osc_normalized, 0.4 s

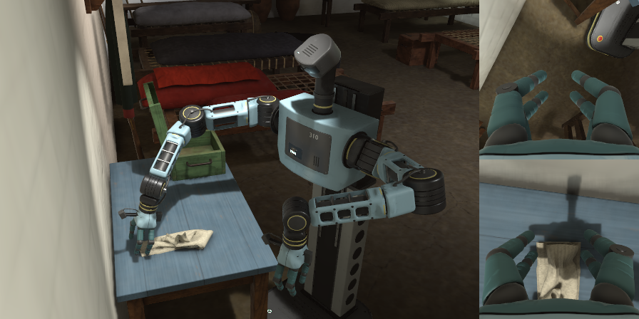R 625 -264 31, 29 -9 -95, -28 -96 0, 71, tips 18 -43 131, 19 44 131, -19 43 131, -19 -44 131. L 454 277 151, 0 0 -100, -96 -29 0, 35, tips 19 26 131, 19 -26 131, -19 -26 131, -19 26 131. Base. Camera 1121 873 1013, -56 -68 -48, -77 64 0

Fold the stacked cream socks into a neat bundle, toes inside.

[-0.011, 0.004, -0.063, 0.011, -0.014, -0.028, -0.28, 0.000, 0.000, 0.000, 0.000, 0.000, 0.000, 0.000, 0.000, 0.000, 0.000, 0.000, 0.000, 0.000, 0.000, 0.000, 0.000, 0.000, 0.000, 0.38, 0.000, 0.000, 0.000, 0.000, 0.000, 0.000, 0.000, 0.000, 0.000, 0.000, 0.000, 0.000, 0.000, 0.000, 0.000]
